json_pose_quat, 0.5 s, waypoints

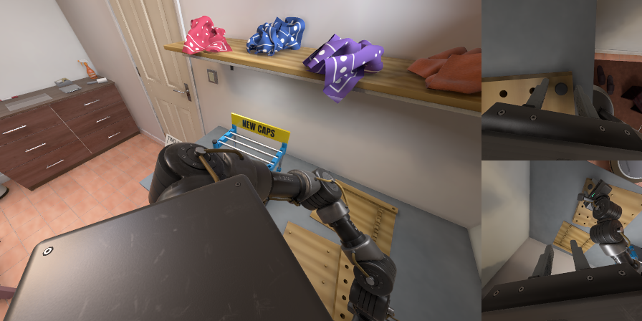R 484 -95 466, 41 8 -91, -83 43 -34, 33. L 449 -92 44, 15 -38 -91, -93 -36 0, 50. Base. Head 66 45. Camera 104 74 786, 27 65 -71, 92 -40 -1
{"right": {"position": [0.484, -0.095, 0.466], "rotation": [0.200, -0.526, 0.823, -0.081], "gripper": 0.033}, "left": {"position": [0.449, -0.092, 0.044], "rotation": [0.116, 0.806, -0.555, 0.171], "gripper": 0.050}, "base": [0.000, 0.000, 0.000], "head": [1.159, 0.786]}

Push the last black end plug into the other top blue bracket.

{"left": {"rotation": [0.121, 0.808, -0.550, 0.173], "gripper": 0.000}, "head": [1.157, 0.787]}
